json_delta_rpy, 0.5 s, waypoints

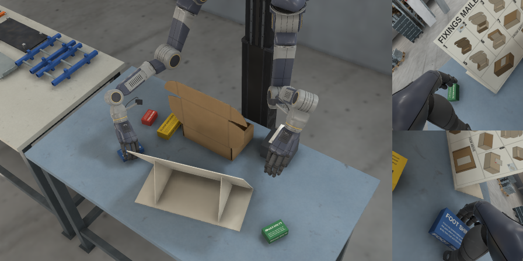R 637 -184 867, 19 -7 -98, 33 94 0, 69, tips 15 5 124, 21 89 125, 4 88 125, -13 87 121, -28 89 109. L 475 415 1045, 0 0 -100, -100 7 0, 96, tips 15 12 123, 21 -106 124, 4 -106 125, -13 -107 122, -28 -104 102. Base. Camera 1376 838 2284, -51 -44 -74, -60 80 -7

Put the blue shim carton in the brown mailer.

{"right": {"position": {"x": -0.1, "y": 0.1, "z": 0.2}, "grip": 0.52, "thumb": {"thumb_x": -1.0, "thumb_y": 8.7, "thumb_z": -0.2}, "index": {"index_x": 0.0, "index_y": -10.2, "index_z": -0.3}, "middle": {"middle_x": 0.0, "middle_y": -9.5, "middle_z": 0.0}, "ring": {"ring_x": 0.0, "ring_y": -5.5, "ring_z": 0.0}, "little": {"little_x": 0.1, "little_y": -11.4, "little_z": 0.2}}, "left": {"position": {"x": -0.2, "y": 0.0, "z": 0.1}, "thumb": {"thumb_x": -0.1, "thumb_y": 0.0, "thumb_z": 0.0}}}
